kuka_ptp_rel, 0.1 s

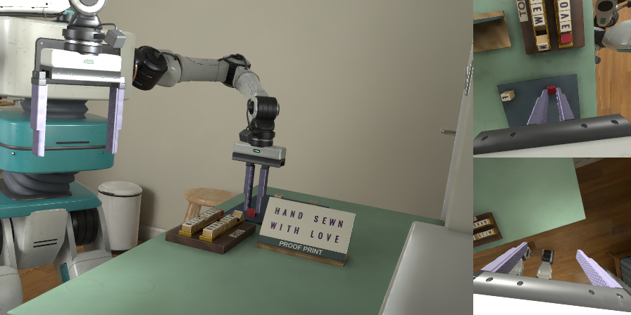R joints 110 37 -91 105 -71 96 -111, 417 -141 227, 0 0 -100, 0 -100 0, 128. L joints 43 94 -58 122 -96 76 -35, 317 427 33, 0 0 -100, -90 -43 0, 21. Torso joints 302. Base. Camera 1331 -632 418, -71 68 -17, 68 73 11

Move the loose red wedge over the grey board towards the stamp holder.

L: GRIP(35.8)
